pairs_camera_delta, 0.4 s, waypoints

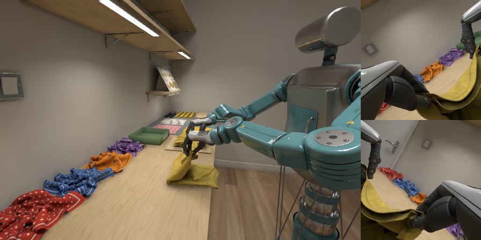R 56 97 881, -39 92 -5, -91 -39 -17, 0, tips 15 35 126, 20 50 125, 4 51 125. L 39 132 727, -32 79 52, 87 46 -17, 0, tips 15 -37 126, 21 -51 126, 4 -51 126. Base. Camera 1220, 1 -98 -22

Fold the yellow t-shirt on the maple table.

R: position x=+34 y=+33 z=+4 rotation rx=+0.6 ry=-1.0 rz=+4.4 grip=-1 thumb thumb_x=+3 thumb_y=+23 thumb_z=-8 index index_x=-1 index_y=-12 index_z=-5 middle middle_x=+0 middle_y=-5 middle_z=-2 | L: position x=+35 y=+33 z=+3 rotation rx=+0.6 ry=-1.0 rz=+4.4 thumb thumb_x=+2 thumb_y=-22 thumb_z=-8 index index_x=-2 index_y=+14 index_z=-5 middle middle_x=+1 middle_y=+7 middle_z=-3 | base forward=+0 left=+0 turn_left=+0.0
